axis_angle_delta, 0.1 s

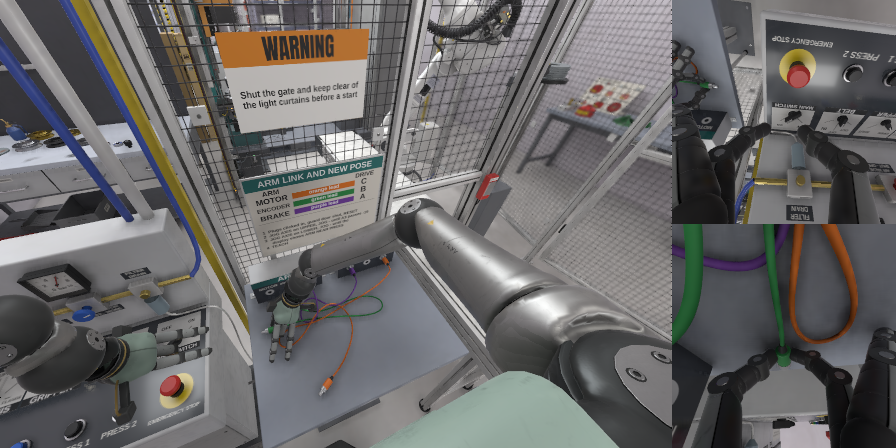R 529 19 878, 3 47 -88, -100 6 0, 11, tips 0 -16 144, 23 97 134, 0 13 146, -23 96 135. L 451 253 1080, 34 0 -94, 0 100 0, 30, tips 0 25 145, 23 -101 131, 0 -23 147, -23 -99 132. Base. Head -22 42. Camera 133 -30 1640, 69 -28 -67, -38 -93 0

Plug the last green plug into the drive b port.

right position: -0.2 0.0 0.4; rotation: -0.37 0.92 0.11 0.3; gripper: 0.0; thumb: 0.0 2.7 -1.5; index: 0.0 -0.7 0.5; middle: 0.0 -3.9 -2.5; ring: 0.0 -0.5 0.4
left position: 0.0 0.0 0.0; thumb: 0.0 0.0 0.0; index: 0.0 -0.2 -0.2; middle: 0.0 0.0 -0.1; ring: 0.0 -0.4 -0.4
head: 0.1 0.0
